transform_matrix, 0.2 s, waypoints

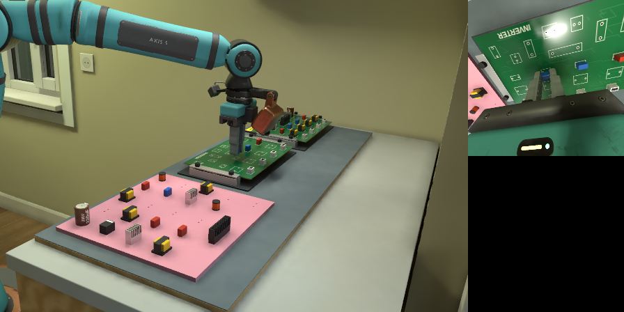R 663 319 62, 0 0 -100, 15 99 0, 17. Camera 975 -674 409, -29 90 -33, 95 32 5
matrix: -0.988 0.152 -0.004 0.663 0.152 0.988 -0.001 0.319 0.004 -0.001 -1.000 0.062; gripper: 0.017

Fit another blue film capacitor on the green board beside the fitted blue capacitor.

matrix: -0.988 0.153 -0.004 0.663 0.153 0.988 0.000 0.319 0.003 -0.001 -1.000 0.057; gripper: 0.000
